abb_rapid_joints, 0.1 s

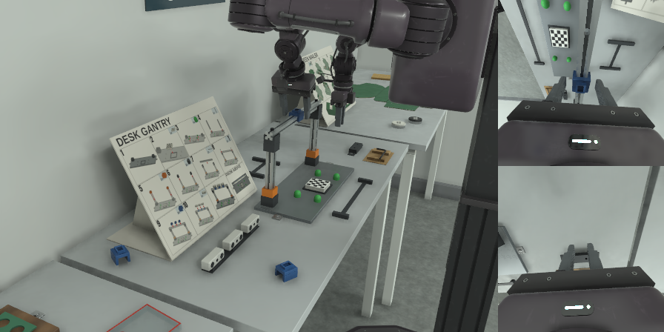R joints 93 79 -121 93 -62 -1 104, 399 -474 872, 0 0 -100, 0 -100 0, 24. L joints 96 19 -100 106 -60 4 -93, 412 -71 1009, 0 -34 -94, 100 0 0, 56. Torso joints 798. Base. Camera -75 1174 1399, 42 -82 -39, -89 -46 2
T_ROB_R: MoveAbsJ [93.1,78.5,-121.2,92.8,-61.8,-0.8,103.7], vmax, fine, tool0;
T_ROB_R: g_MoveTo 23.9;
T_ROB_L: MoveAbsJ [95.7,19.5,-100.5,105.6,-60.3,3.6,-92.9], vmax, fine, tool0;
T_ROB_L: g_MoveTo 56.2;
Set_torso [797.8];
Set_base [0.0,0.0,0.0];

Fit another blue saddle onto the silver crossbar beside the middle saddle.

T_ROB_L: MoveAbsJ [95.9,19.6,-100.3,105.8,-60.5,3.8,-92.8], vmax, fine, tool0;
Set_base [0.0,-0.1,0.0];
